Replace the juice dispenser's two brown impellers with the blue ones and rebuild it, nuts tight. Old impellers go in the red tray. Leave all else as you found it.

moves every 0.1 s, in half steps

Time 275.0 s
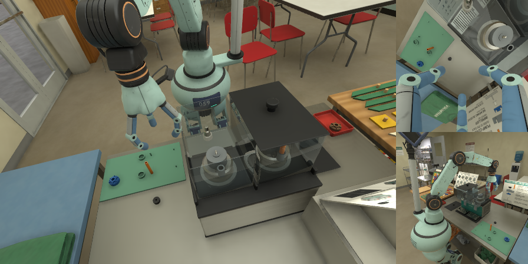C545 R463583334500600499542500409073t500456647i538522647m462522647e478503419

R624494496
R622510497
R607524497
R577554497
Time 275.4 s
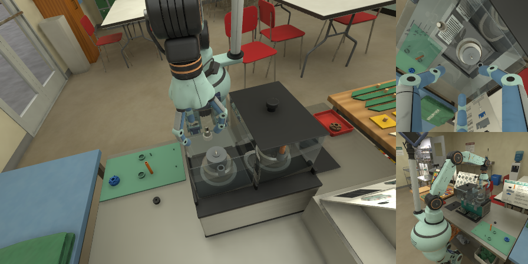C545 R489584333499600500542500409073t500456647i538522647m462522647e487503419

R547584499
R520596498
R504588499
R500570500
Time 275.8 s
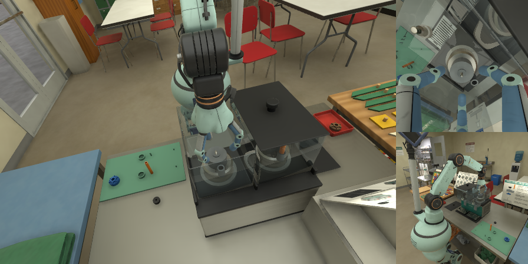C545 R496603333500600500542500409073t500456647i538522647m462522647e490507414

R500548500
R500526500
R500506500
hold
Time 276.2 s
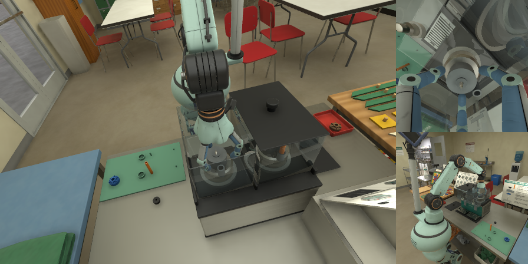C545 R496610333500600500542500409073t500456647i538522647m462522647e490509412

hold
R500500500t500505500i495497500m504497500
hold
Rt500505500i495497500m504497500
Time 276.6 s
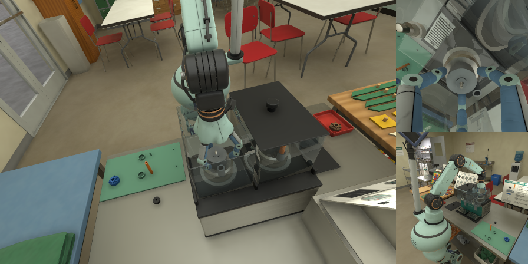C545 R496610333500600500542500409064t500460647i535520647m465520647e490509412

Rt500505500i495497500m505497500
Rt500505500i495497500m505498500
Rt500505500i495497500m505498500
Rt500505500i495497500m505497500
Rt500504499i495497498m504497499
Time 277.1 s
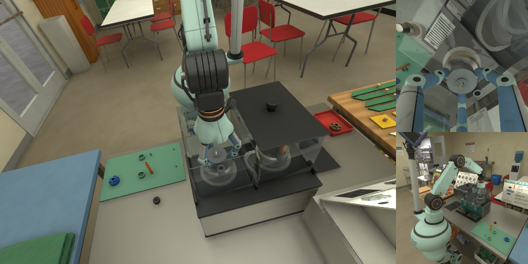C545 R496610333500600500542500409054t500465647i530518647m469518647e490509412

Rt500509497i488493495m511493496
Rt500515495i481489492m519489493
R500496500t500516495i480488492m520489492
R500478500t500516495
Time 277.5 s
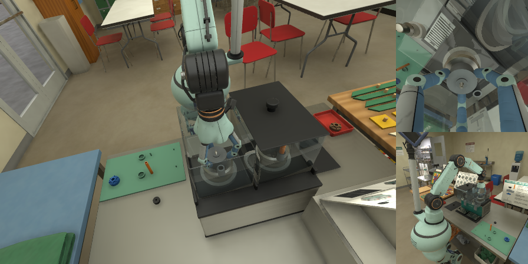C545 R496610333500600500542500409052t500466647i529517646m470517647e490509412

R500454500
R498432500i480489492
R498420502
R491402508
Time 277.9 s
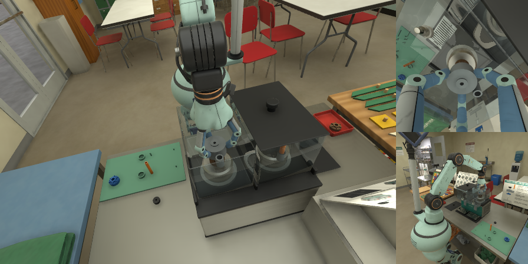C545 R495596333500600499542500409052t500466647i529517646m470517646e490505416

R481396516
R463416532
R446444547
R427470563
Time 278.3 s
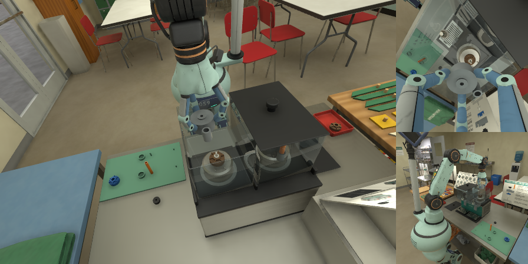C545 R488578340500600499542499409052t500466647i529517646m470517646e487498426

R413484574
R407494579
R405498580
R405502580
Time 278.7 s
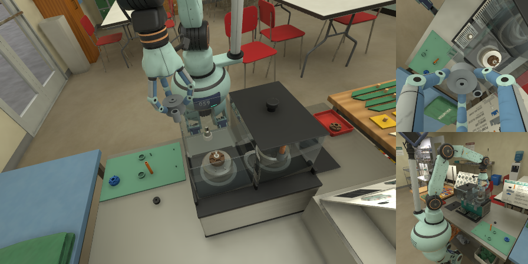C545 R468576357501600499542499409052t500466647i529517646m470517646e483491440

R409504577
R420518569
R435536555
R446568545
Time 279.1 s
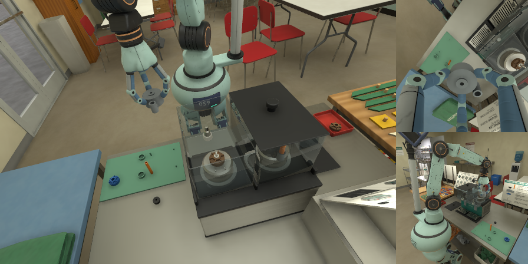C545 R452579370501600499542499409052t500466647i529517646m470517646e481488448

R454594537
R459610530
R467616527
R472616524
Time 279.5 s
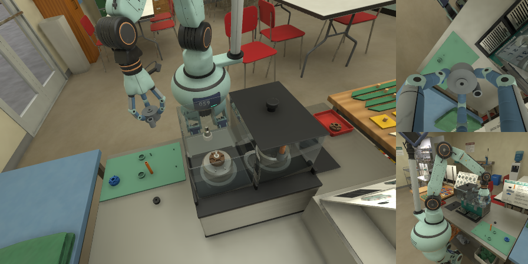C545 R441603379500600500542500409052t500466647i529517646m470517646e476490442

R476616521
R475620519
R477620519
R479618518
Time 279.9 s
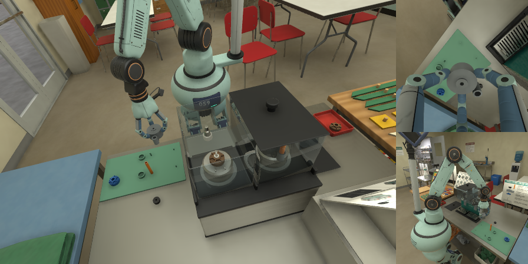C545 R436629384500600500541500409052t500466647i529517646m470517646e467498428

R479618516
R481620516
R482614514
R487596509
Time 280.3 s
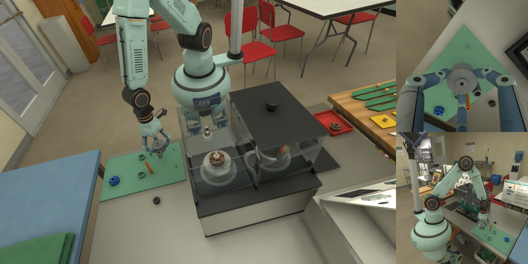C545 R432655387500600500542500409052t500466647i529517646m470517646e456513414

R494572503
R500546500
R500528500
R500512500m520490492
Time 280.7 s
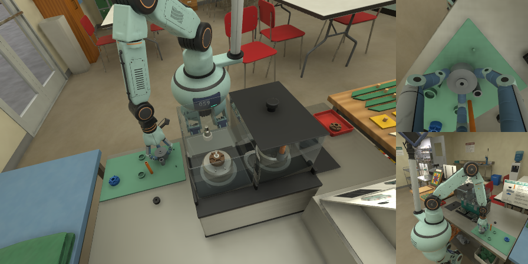C545 R431667388500600500542500409052t500466646i529517646m471517646e451521407

R500504500
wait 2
R500506500t500508498i490494497m510495497
Rt500499500i499500500m501500500
Rt500498500i502501500m498501500
R500500500t500496500i503502500m497502500
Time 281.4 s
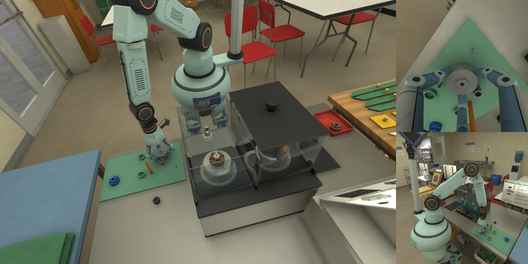C545 R431667388499600500541500409055t500465646i531518646m469518646e451521407

R500478500t500494500i504502500m496502500
R502450500i504502500m496502500
R506422497i502501500
R507402495
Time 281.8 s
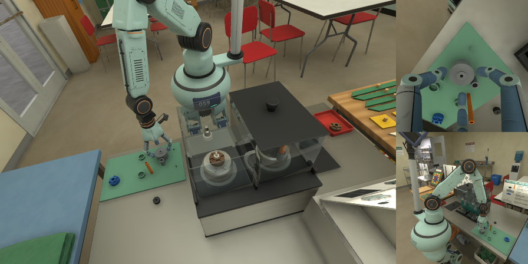C545 R431657388500600500541500409065t500459646i535520646m465520646e455514413

R511386492
R514378489
R517374484
R519374482
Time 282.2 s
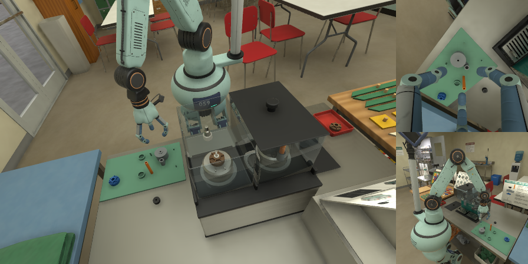C545 R434631385499600499541500409065t500459646i535520646m465521646e466498428

R521376482
R523376481
R528378476
R537382470
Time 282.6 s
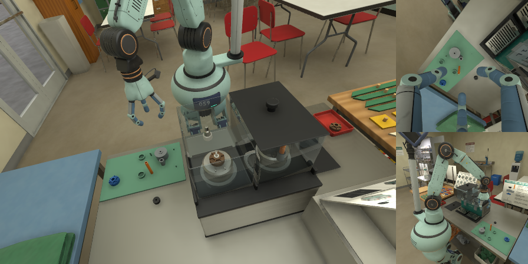C545 R439604381499600499541500409065t500459646i535520646m465521646e476490442

R547390460
R558400450
R571420437
R584442429
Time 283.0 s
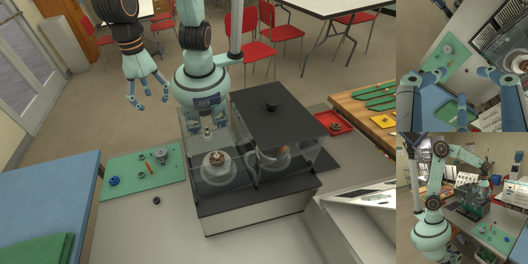C545 R452582370499600500542500409065t500459646i535520646m465521646e481488447

R593466421
R598486416
R600498415
R600502415
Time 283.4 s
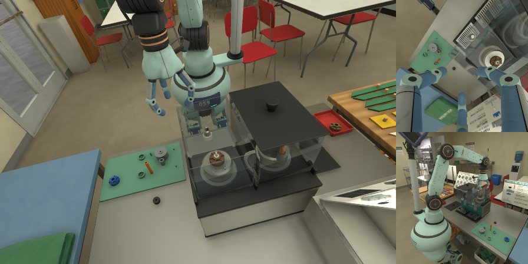C545 R472577353499600500542501409065t500459646i535520646m465521646e483492437

R594504419
R587508426
R570530442
R549558458
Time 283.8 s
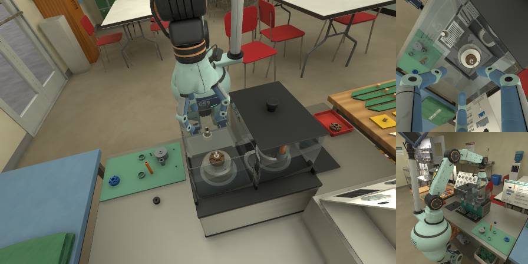C545 R491580337499600501542501409065t500459646i535520646m465521646e488500423

R531590472
R519612482
R511612492
R504594497
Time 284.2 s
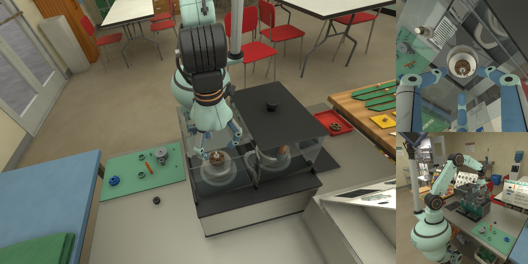C545 R495602333500600501542501409065t500459646i535520646m465521646e490507414

R500570500
R500550500
R500524500
R500508502
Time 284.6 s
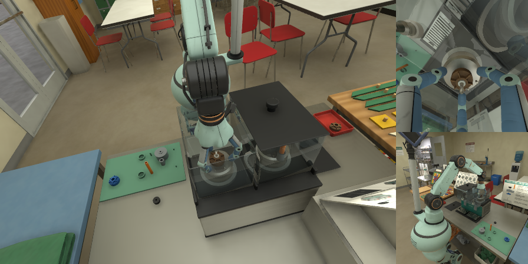C545 R495613333500600500542500409065t500459646i535520646m465521646e490510410

hold
hold
Rt500505500i496498500m504498500
hold
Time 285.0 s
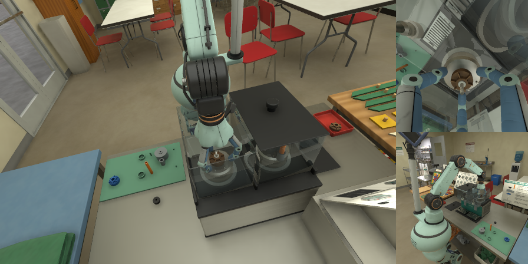C545 R495613333500600500542500409061t500462646i533519646m466520646e490510411

Rt500505500i496498500m504498500
Rt500505500i496498500m504498500
Rt500505500i496498500m504498500
Rt500504500i496498500m504498500
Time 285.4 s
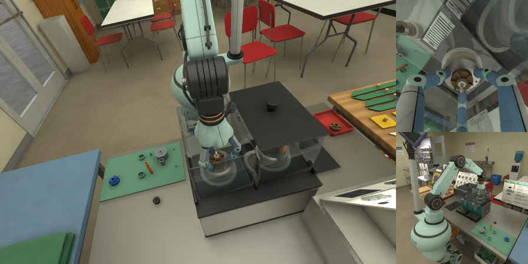C545 R495613333500600500542500409050t500468646i528517646m471517646e490510411

Rt500504500i496498500m504498500
Rt500504500i496497500m503498500
Rt500504500i496497500m503497500
Rt500504500i496497500m503498500
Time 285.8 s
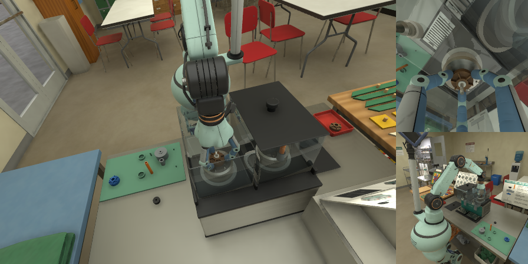C545 R495613333500600500542500409040t500473647i524514647m475514646e490510411

Rt500505500i496498500m504498500
Rt500501499i498499499m502499499
Rt500505498i493496497m507496498
Rt500509496i487492494m512493495
R500496500t500511496i486492494m513492494
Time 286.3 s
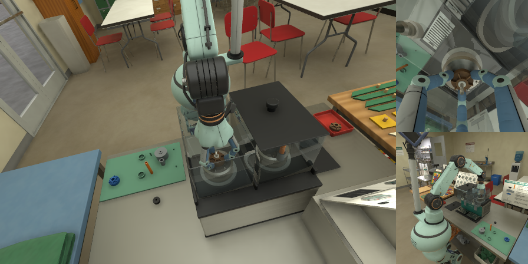C545 R495613333500600500542500409037t500474646i523513646m476514646e490510411

R500478500
R500454500m512493495
R500434502500502500500
R502418502500504500500
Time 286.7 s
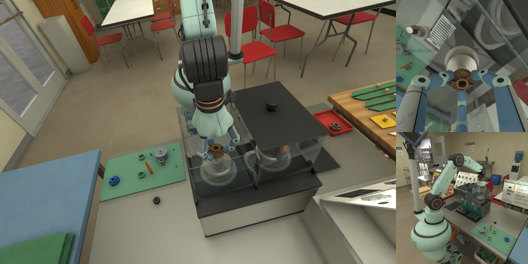C545 R496602333500600500541500409037t500474646i523513646m477513646e490507414

R514404509500508500500
R528396519502512500500
R554404536502516500500
R575426551500516500500
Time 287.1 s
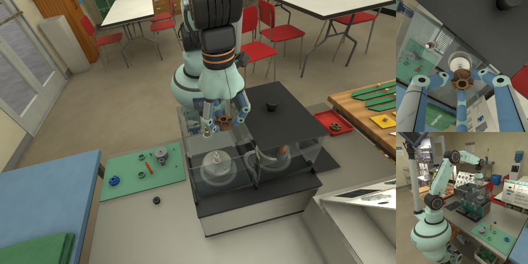C545 R504581339500600500531500405037t500474646i523513646m477513646e492501422

R591448560500514500500
R598466562502514500500
R602480566502514500500
R602488566502514498500
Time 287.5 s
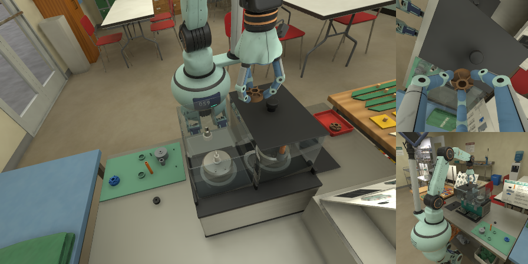C545 R526574353499600500521500402037t500474646i523513646m477513646e496495433

R603498568502514498500
R603508568500516498500
R602518566500516498500
R600528564502514500500
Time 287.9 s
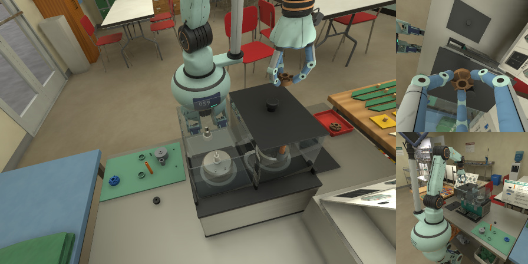C545 R548576368500600499510499400037t500474646i523513646m477513646e501493439

R598542562502514500500
R593554559502514498500i487491494m512494495
R588564556502514498500
R584572555500514498500
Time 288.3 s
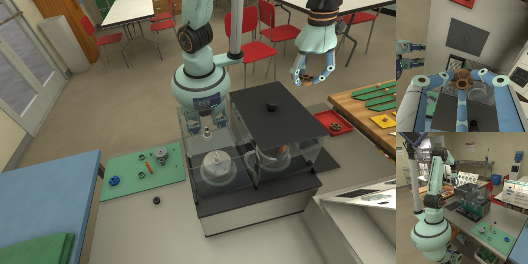C545 R566587379499600500500500400037t500474646i523513646m477513646e509495439

R581578551500514498500
R581580549500514498500
R579584550502514498500
R577586550502514498500
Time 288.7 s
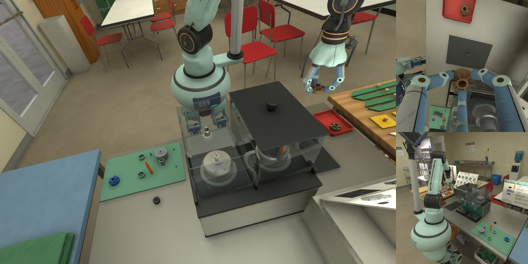C545 R586606392499600500488500401037t500474646i523513646m477513646e522501436

R577584548500514498500
R577586548500514498500
R577586548500514498500
R574584547500514498500
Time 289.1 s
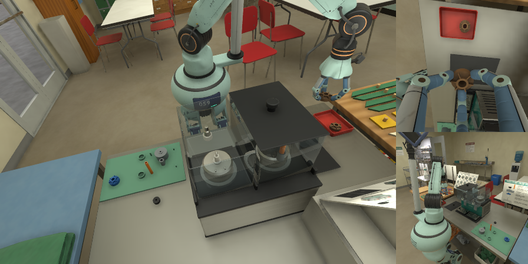C545 R603625403499600500477500403037t500474646i523513646m477513646e536511435

R577586548500514498500
R574586547500514498500
R574588547500516498500
R572590545500516498500
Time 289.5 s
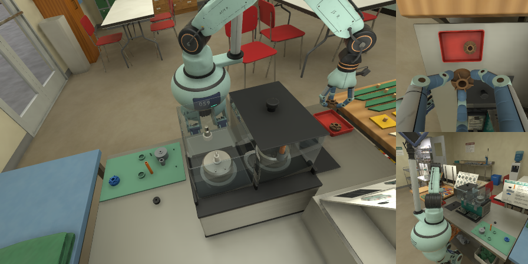C545 R619644414499600500466499406037t500474646i523513646m477513646e552526437

R565590542500514498500
R558588536500512498500
R537572521500510498500
R516552509499508496500
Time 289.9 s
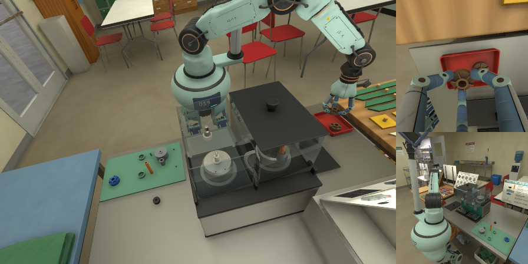C545 R629661420499600500458499409037t500474646i523513646m477513646e563543440

R504528499
Ri486493494m511493496
hold
hold
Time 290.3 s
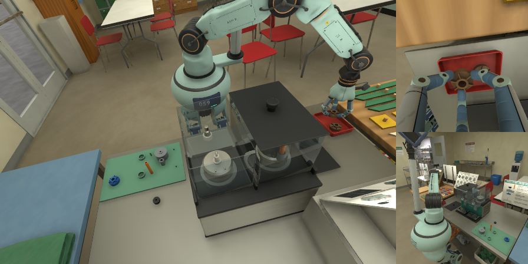C545 R629663420500600500457500410037t500474646i523513646m476513646e564545439

R500516502502500500500
R500530502
R500534502
R500530502
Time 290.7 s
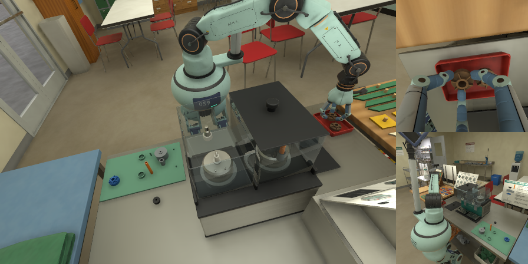C545 R629669421500600500457501410037t500474646i523513646m476513646e565549439

R502522500
R500516500
R500510500
hold
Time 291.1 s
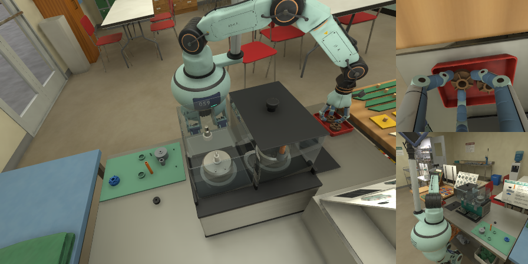C545 R630672421500600500457501410037t500474646i523513646m476513646e566552439

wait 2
Rt500505499i493496498m506497498
R500500500t500500501i499500500m501500500
Rt500498500i502501500m498501500
R500496500t500496500i503502500m496502500
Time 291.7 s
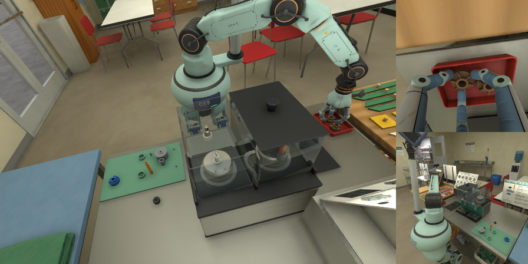C545 R630672421501600500457501410040t500473647i524514647m475514646e566552439

R500478500t500497499
R496456499t500497500i502501500m499501500
R477448498500496500500i502501500m499501500
R453450497500490502500
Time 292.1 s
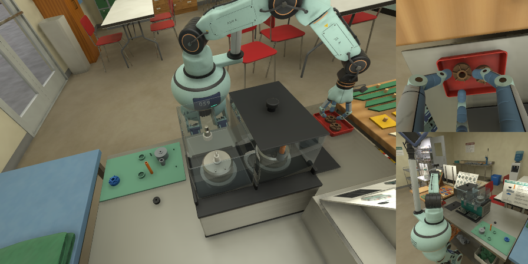C545 R628664420501600500458501409046t500469646i527516647m473516646e564545439

R421458493500488502500t500499500
R396466492500488500500t500499500
R380474491500490500500
R378482491500490502500
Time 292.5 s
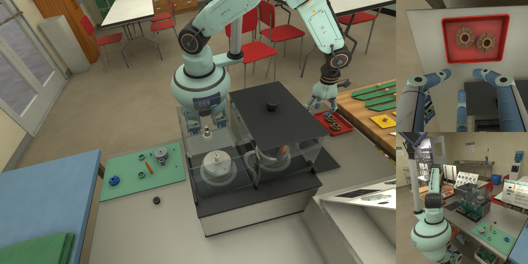C545 R607657419501600500466500406048t500468647i528516647m472516646e552527436

R376486490500488502500
R378488491500488502500
R376488490500490502500
R376488490500490502500
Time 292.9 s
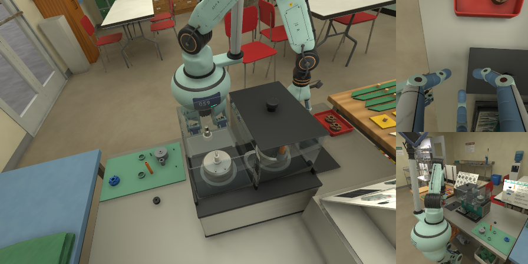C545 R580654417501600500474500403048t500468647i528516647m472516646e539515433

R378490489500488502500
R379490487500488502500
R377490487501490504500
R377488485500490502500
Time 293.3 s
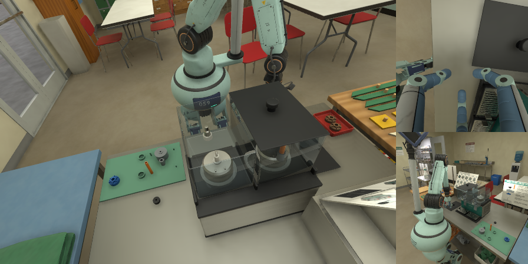C545 R552651414501600500482501402048t500468647i528516647m472516646e525507430

R378488483500488502500
R380488481500488502500
R379490477498490502500
R377490473498490502500
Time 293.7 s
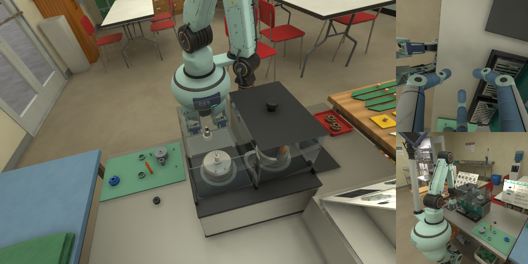C545 R526649410501600500491500400048t500468647i528516647m472516646e510501427

R379490473500488502500
R380490470500488502500
R380492470500488502500
R378492469500490502500
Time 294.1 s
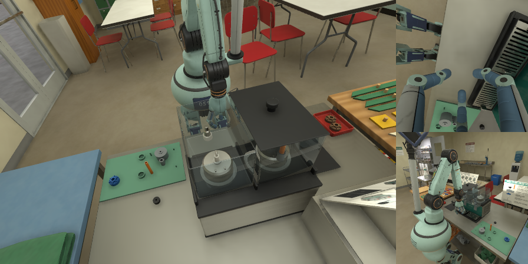C545 R499647405501600500500500400048t500468647i528516647m472516646e494499425

R378496469500490502500
R376498469500488502500
R377500467498488502500
R379500464498490502500
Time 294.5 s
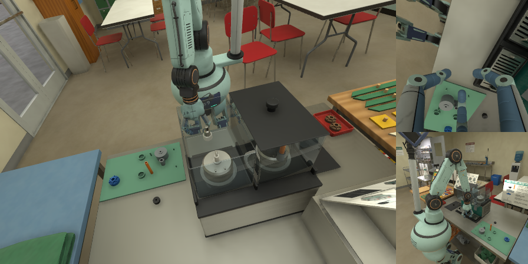C545 R473646398501600500508500400048t500468647i528516647m472516646e480500423

R380500460501490504500
R383500455501488504500
R382500450500488502500
R384498447498490502500
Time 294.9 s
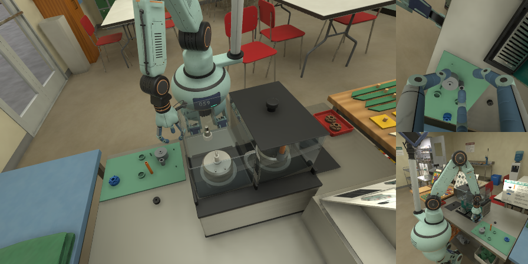C545 R447645389501600501517500401048t500468647i528516647m472516646e467504420

R384498447498490502500
R387500445500488502500
R389502444500488502500
R389504444500490502500
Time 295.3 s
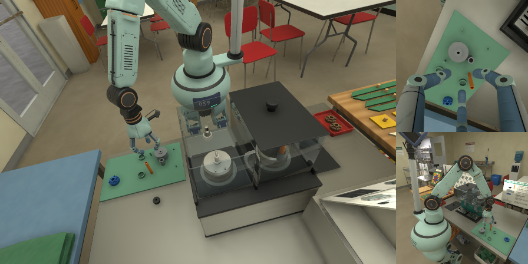C545 R423645378501600501525500403048t500468647i528516647m472516646e455511416

R387508445498490502500
R387514445498488502500
R392522446498488502500
R396530447498490502500
